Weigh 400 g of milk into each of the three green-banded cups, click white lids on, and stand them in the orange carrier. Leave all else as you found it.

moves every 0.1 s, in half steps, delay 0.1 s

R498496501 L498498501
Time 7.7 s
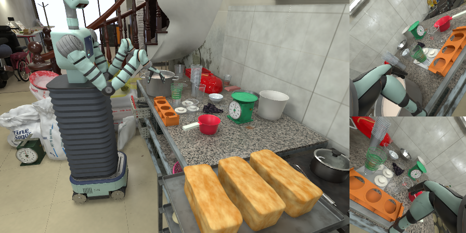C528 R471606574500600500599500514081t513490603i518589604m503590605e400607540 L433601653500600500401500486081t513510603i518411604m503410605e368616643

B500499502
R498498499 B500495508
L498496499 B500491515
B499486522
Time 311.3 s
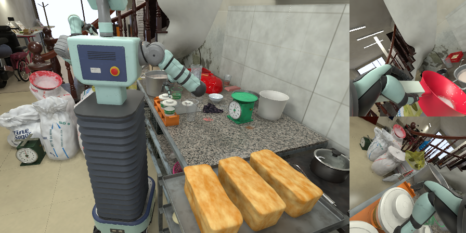C528 R487637595500600500450500586081t513476596i518602598m503603597e536594512 L353544650531586541498544410027t513482605i517443605m503442605e343584585

Ri500503497
Ri500503497
Ri500503497
Ri500503497
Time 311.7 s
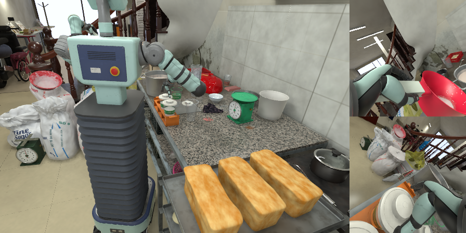C528 R487637595500600500450500586081t513476596i518602598m503603597e536594512 L353544650531586541498544410027t513482605i517443605m503442605e343584585

Ri500503497
Ri500503497
Ri500503497
Ri501503497
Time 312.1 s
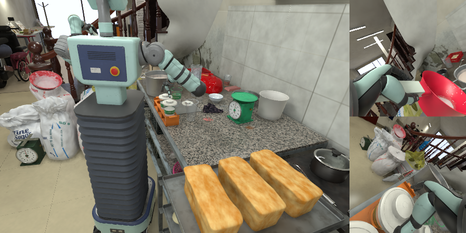C528 R487637595500600500450500586081t513476596i517602598m503603597e536594512 L353544650531586541498544410027t513482605i517443605m503442605e343584585

Ri501503497
Ri501502497
hold
hold
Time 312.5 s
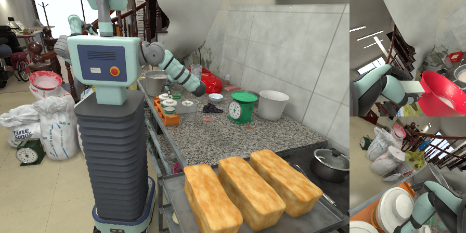C528 R487637595500600500450500586081t513476596i518603597m503603597e536594512 L353544650531586541498544410027t513482605i517443605m503442605e343584585

Ri500500499
hold
hold
hold
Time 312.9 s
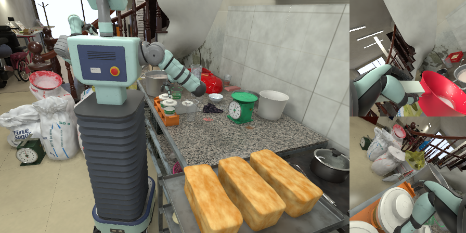C528 R487637595500600500450500586081t513476596i518603595m503603597e536594512 L353544650531586541498544410027t513482605i517443605m503442605e343584585

hold
hold
R499488498
R499464498
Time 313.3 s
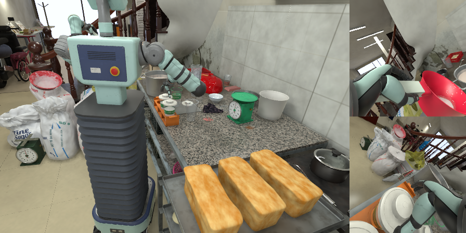C528 R487637595500600500450500586081t513476596i518603595m503603597e536594512 L353544650531586541498544410027t513482605i517443605m503442605e343584585

R503446505500504500500
R508440523500512500500
R516450545500520500500
R527480571500532500500
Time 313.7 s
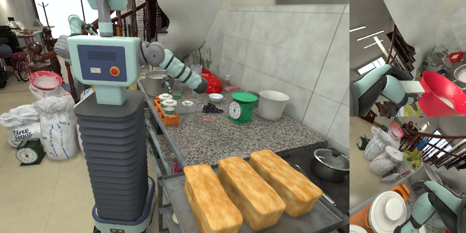C528 R488627598500600500453500588081t513476596i518603595m503603597e539590516 L353544650531586541498544410027t513482605i517443605m503442605e343584585

R534504590500542500500e468528558
R543518598500548500500
R551524598502550499500
R554524593502548499500
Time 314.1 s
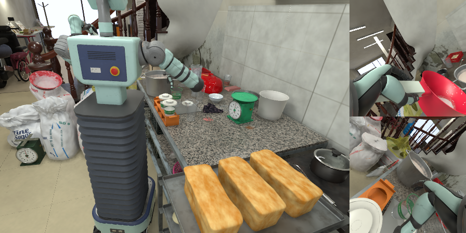C528 R496627617499600499481501598081t513476596i518603595m503603597e534593529 L353544650531586541498544410027t513482605i517443605m503442605e343584585

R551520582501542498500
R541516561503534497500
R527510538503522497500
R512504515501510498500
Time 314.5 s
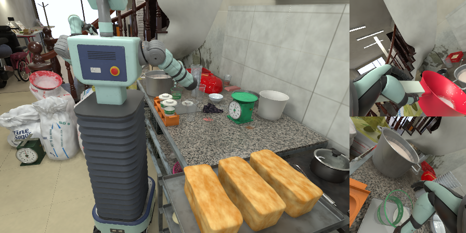C528 R507632635499600499513501599081t513476596i518603595m503603597e526595542 L353544650531586541498544410027t513482605i517443605m503442605e343584585

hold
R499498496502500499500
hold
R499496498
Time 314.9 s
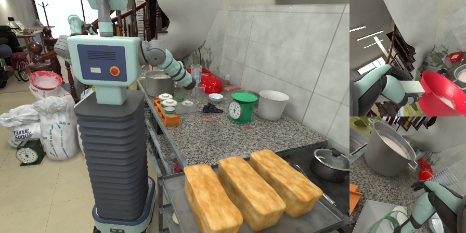C528 R509633638500600500517500598081t513476596i518603595m503603597e525595543 L353544650531586541498544410027t513482605i517443605m503442605e343584585

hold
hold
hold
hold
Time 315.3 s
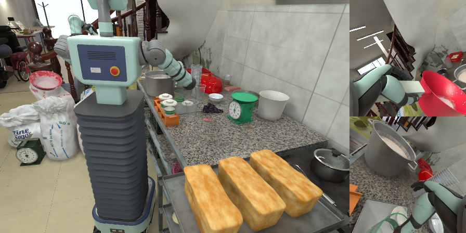C528 R509633638500600500517500599081t513476596i518603595m503603597e525595543 L353544650531586541498544410027t513482605i517443605m503442605e343584585

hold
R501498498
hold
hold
